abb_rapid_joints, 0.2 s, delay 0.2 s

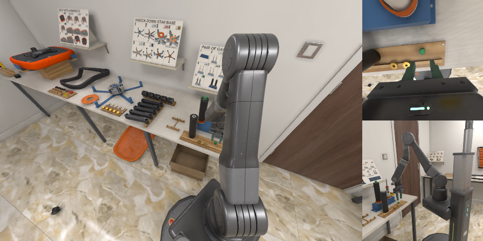R joints -48 44 105 0 31 26, 378 260 69, 0 0 -100, 38 -92 0, 38. Torso joints 451. Base. Camera -114 61 744, 47 51 -72, 73 -68 0
MoveAbsJ [-48.5,43.6,105.3,-0.3,30.8,26.4], vmax, fine, tool0;
g_MoveTo 38.0;
Set_torso [451.0];
Set_base [0.0,0.0,0.0];

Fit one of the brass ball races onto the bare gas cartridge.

MoveAbsJ [-56.8,46.5,105.4,0.3,27.9,34.1], vmax, fine, tool0;
